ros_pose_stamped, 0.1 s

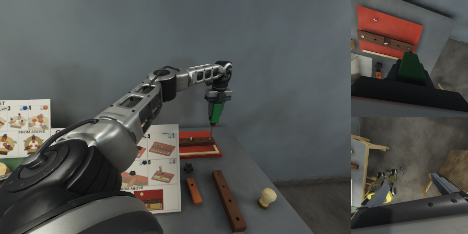R 300 -437 442, 0 0 -100, 0 -100 0, 110. L 581 362 216, 1 0 -100, 85 -52 1, 42. Base. Head 52 29. Camera 95 70 484, 54 69 -48, 78 -62 0
right_pose: {position: {x: 0.2999, y: -0.4372, z: 0.4420}, orientation: {x: -1.000, y: 0.000, z: -0.001, w: 0.000}}
right_gripper: {position: 0.1100}
left_pose: {position: {x: 0.5806, y: 0.3617, z: 0.2159}, orientation: {x: 0.873, y: 0.488, z: 0.003, w: 0.004}}
left_gripper: {position: 0.0419}
base: {forward: 0.0000, left: 0.0000, turn_left: 0.000}
head: {pan: 0.900, tilt: 0.503}

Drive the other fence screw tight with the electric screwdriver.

right_pose: {position: {x: 0.3012, y: -0.4363, z: 0.4421}, orientation: {x: -1.000, y: 0.000, z: 0.000, w: 0.000}}
left_pose: {position: {x: 0.5815, y: 0.3632, z: 0.2070}, orientation: {x: 0.873, y: 0.488, z: 0.004, w: 0.000}}
left_gripper: {position: 0.0318}
